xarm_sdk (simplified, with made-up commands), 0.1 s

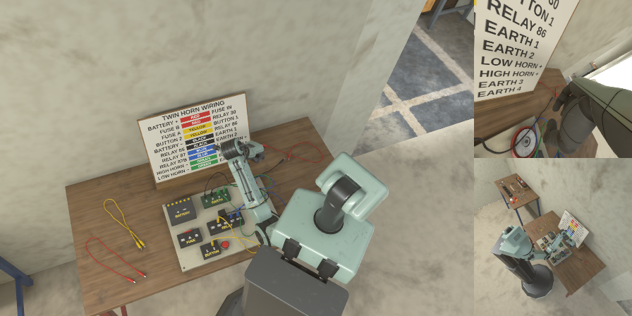R 436 390 160, -2 -18 -98, 100 -9 0, 9, tips 22 36 129, 23 76 131, 8 52 89, -13 48 80. Base. Camera -411 11 1574, 49 26 -83, 51 -86 3
arm.set_servo_cartesian([436.0, 390.2, 159.9, -179.7, 10.2, 84.9])
arm.set_gripper_position(67)
arm.move_thumb(21.8, 36.1, 129.1)
arm.move_index(23.4, 76.2, 130.6)
arm.move_middle(8.3, 52.2, 89.1)
arm.move_ring(-13.3, 48.2, 79.6)
base.move(0.0, 0.0, 0.0)

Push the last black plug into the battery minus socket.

arm.set_servo_cartesian([482.2, 366.0, 159.7, -179.8, 5.7, 73.4])
arm.set_gripper_position(69)
arm.move_thumb(21.8, 36.0, 129.1)
arm.move_index(22.7, 76.9, 130.5)
arm.move_middle(8.3, 52.2, 88.6)
arm.move_ring(-13.3, 48.2, 79.7)
base.move(0.2, 0.0, 0.0)
